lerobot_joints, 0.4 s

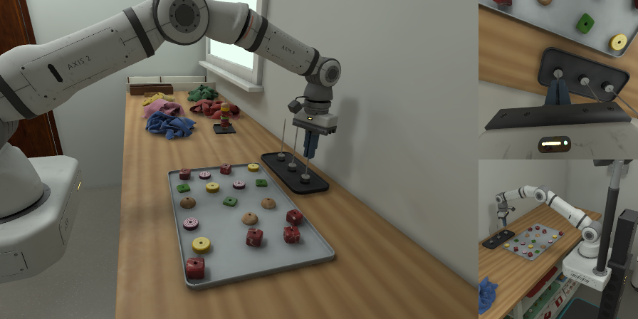R joints -4 58 54 0 68 -18, 774 47 101, 0 -1 -100, -38 93 0, 3. Torso joints 543. Base. Camera 334 -575 412, 31 85 -42, 94 -33 4
{"j1.pos": -3.9, "j2.pos": 58.4, "j3.pos": 54.0, "j4.pos": -0.3, "j5.pos": 67.9, "j6.pos": -18.2, "grip.pos": 3, "t1.pos": 543.4, "forward.pos": 0.0, "left.pos": 0.0, "turn_left.pos": 0.0}

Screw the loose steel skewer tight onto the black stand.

{"j1.pos": -4.0, "j2.pos": 58.2, "j3.pos": 54.3, "j4.pos": -0.3, "j5.pos": 67.4, "j6.pos": 31.3, "grip.pos": 0, "t1.pos": 543.3, "forward.pos": 0.0, "left.pos": 0.0, "turn_left.pos": 0.0}
